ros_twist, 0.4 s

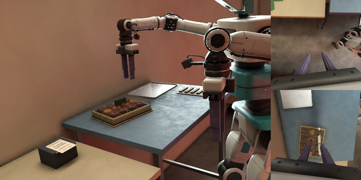R 589 -171 204, 2 2 -100, -61 79 0, 40. L 363 490 169, 0 0 -100, -51 -86 0, 50. Base. Camera 598 1148 508, -2 -96 -28, -99 5 -10

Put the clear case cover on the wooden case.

finished: true
